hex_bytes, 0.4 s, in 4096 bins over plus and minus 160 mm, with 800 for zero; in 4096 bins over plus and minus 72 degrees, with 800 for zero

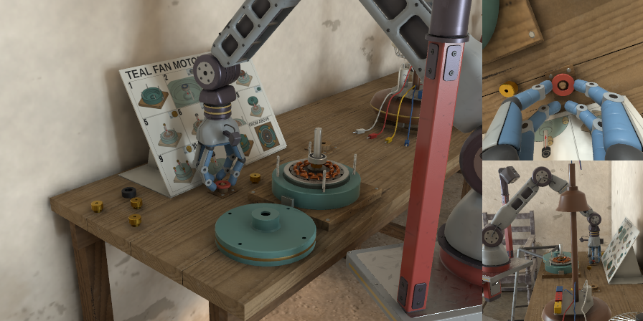R -53 504 1130, 0 100 1, -86 0 -51, 31, tips 19 -22 147, 18 25 147, -18 10 144, -18 -11 144. Base. Camera 530, 0 38 93, 100 0 0

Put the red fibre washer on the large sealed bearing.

8F06F04687FF7FF7F2DF0800800800800800800800800800800800800800800800
